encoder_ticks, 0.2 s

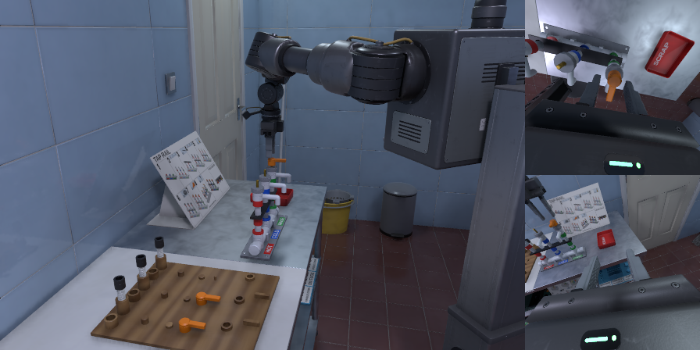R joints 81 54 -123 105 20 -7 -104, 605 -215 294, 66 67 -34, 71 -70 0, 48. L joints 96 17 -115 59 -72 16 9, 652 246 277, 1 0 -100, 83 -56 0, 42. Torso joints 931. Camera -646 788 682, 88 -35 -33, -37 -93 -1
2964,2663,644,3246,2274,1966,864,48,3136,2243,735,2718,1231,2233,2150,42,931

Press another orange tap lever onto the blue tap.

2964,2662,644,3247,2275,1964,863,48,3181,2299,725,2800,1225,2240,2167,42,932
